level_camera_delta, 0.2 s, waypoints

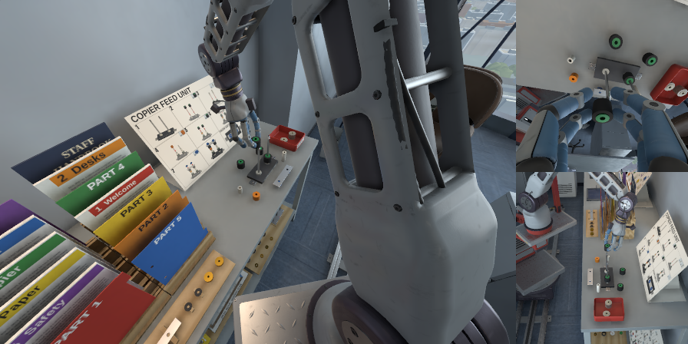R -25 393 508, 28 95 -9, 29 0 96, 24, tips 18 -20 146, 18 20 147, -18 22 147, -18 -22 147. Head -9 47. Camera 574, 0 73 68, 100 0 0

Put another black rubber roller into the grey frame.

R510506506501491499501t500500500i500500500m500491497r500510497 E499500
